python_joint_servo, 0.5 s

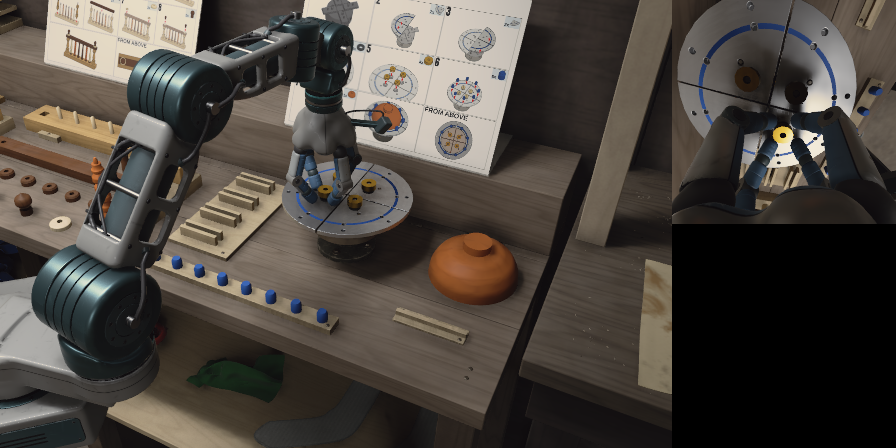R joints 33 -71 34 69 1 77 -159, 561 198 133, 0 0 -100, -95 -30 0, 33, tips 0 -26 157, 26 0 158, 0 26 158, -26 0 158. Torso joints 573. Base. Camera 306 -744 786, 22 77 -60, 96 -28 0
arm.servo_j([0.570, -1.246, 0.586, 1.209, 0.012, 1.346, -2.783])
arm.gripper.move(0.033)
arm.move_thumb(0.000, -0.026, 0.157)
arm.move_index(0.026, 0.000, 0.158)
arm.move_middle(0.000, 0.026, 0.158)
arm.move_ring(-0.026, 0.000, 0.158)
torso.move(0.573)
base.move(0.000, 0.000, 0.000)

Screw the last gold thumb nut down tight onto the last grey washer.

arm.servo_j([0.566, -1.238, 0.589, 1.205, 0.001, 1.350, -2.754])
arm.gripper.move(0.023)
arm.move_thumb(0.000, -0.021, 0.157)
arm.move_index(0.020, 0.000, 0.158)
arm.move_middle(0.000, 0.021, 0.158)
arm.move_ring(-0.021, 0.000, 0.158)
